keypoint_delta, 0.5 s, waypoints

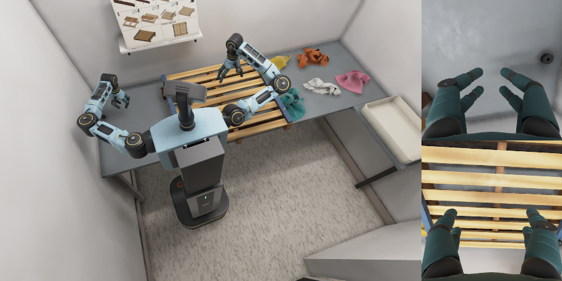R 128 930 921, 0 100 0, -93 0 -36, 112, tips 19 -66 131, 19 66 131, -19 66 131, -19 -66 131. L -545 1137 865, 0 100 0, -100 0 -6, 28, tips 19 22 131, 19 -22 131, -19 -22 131, -19 22 132. Base. Camera 1245, 2 88 47, 100 -2 0

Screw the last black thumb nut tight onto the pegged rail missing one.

R503499496499500501499500501i500500500 L502498497496499501505499501i500501501m500501500r500500500 B519506506
